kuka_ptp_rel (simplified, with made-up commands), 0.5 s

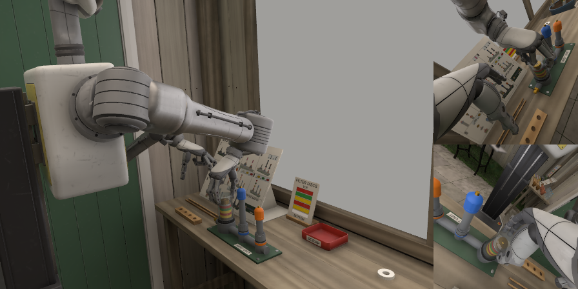R joints 73 5 -71 65 105 -98 -109, 519 115 132, 0 2 -100, -100 -5 0, 50, tips 13 18 134, 26 84 136, 7 84 135, -11 46 60. L joints 5 37 -11 136 39 -83 10, 502 270 182, 4 -3 -100, -86 50 -5, 104, tips 9 10 133, 26 -112 135, 6 -113 135, -11 -43 71. Torso joints 797. Base. Camera -111 -901 585, 50 84 -21, 85 -53 -7

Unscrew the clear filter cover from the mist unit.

R: PTP_REL {A1 1.63, A2 -0.05, A3 -2.34, A4 -0.65, A5 2.32, A6 0.84, A7 -1.49}
R: GRIP(53.9)
R: SET_thumb({thumb_x -1.1, thumb_y -20.8, thumb_z 3.5})
R: SET_index({index_x 1.5, index_y 12.6, index_z 1.4})
R: SET_middle({middle_x -0.2, middle_y 12.3, middle_z 2.5})
L: PTP_REL {A1 0.09, A2 -0.01, A3 -0.05, A4 0.06, A5 -0.04, A6 -0.12, A7 0.09}
